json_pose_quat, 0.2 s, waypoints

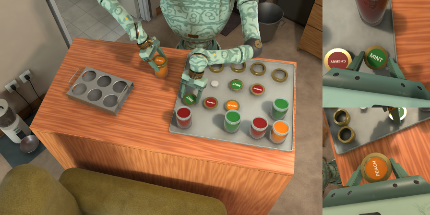R 496 -99 85, 7 49 -87, 99 -14 0, 74. L 635 72 26, 40 -13 -91, -31 -95 0, 65. Base. Camera 1493 249 1297, -51 -20 -84, -23 97 -9
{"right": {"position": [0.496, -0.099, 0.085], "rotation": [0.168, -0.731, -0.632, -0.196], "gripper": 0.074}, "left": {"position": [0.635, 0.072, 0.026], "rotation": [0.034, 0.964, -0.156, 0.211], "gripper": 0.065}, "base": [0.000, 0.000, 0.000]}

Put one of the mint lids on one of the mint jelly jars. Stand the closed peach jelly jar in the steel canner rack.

{"right": {"position": [0.496, -0.100, 0.102], "rotation": [0.169, -0.730, -0.632, -0.198], "gripper": 0.064}, "left": {"position": [0.637, 0.080, 0.048], "rotation": [0.032, 0.966, -0.147, 0.211], "gripper": 0.059}}
